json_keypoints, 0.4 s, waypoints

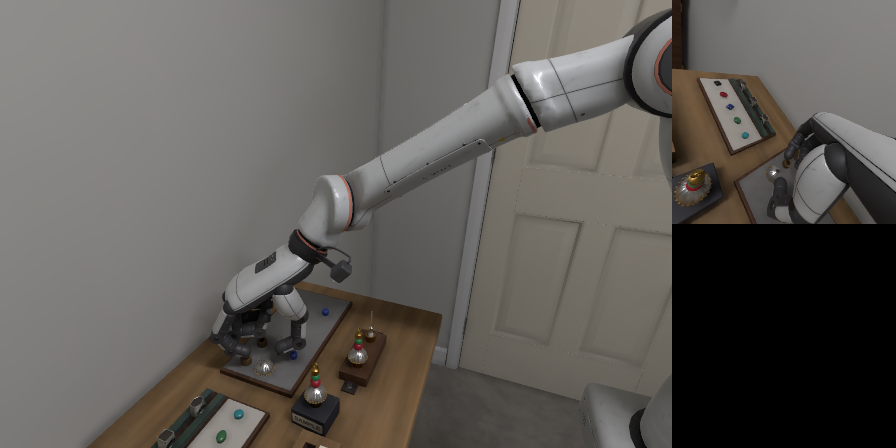R 695 83 39, -1 0 -100, 87 49 0, 20, tips 24 37 155, 24 96 157, 8 61 105, -14 57 94, -31 55 84. Camera 391 516 497, 34 -85 -39, -93 -38 1
{"arm": {"points": [695.9, 82.7, 159.5, 677.6, 73.5, 39.6, 712.4, 93.0, 39.4], "thumb": [24.1, 37.3, 154.9], "index": [24.3, 95.8, 156.7], "middle": [8.5, 61.3, 104.9], "ring": [-13.7, 57.2, 93.7], "little": [-30.5, 55.0, 84.1]}}

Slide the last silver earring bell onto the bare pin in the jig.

{"arm": {"points": [694.7, 85.2, 128.8, 677.4, 76.1, 8.7, 711.9, 95.4, 8.8], "thumb": [24.2, 37.3, 154.9], "middle": [8.4, 61.4, 104.5], "ring": [-13.7, 57.2, 93.2], "little": [-30.2, 55.1, 83.7]}}
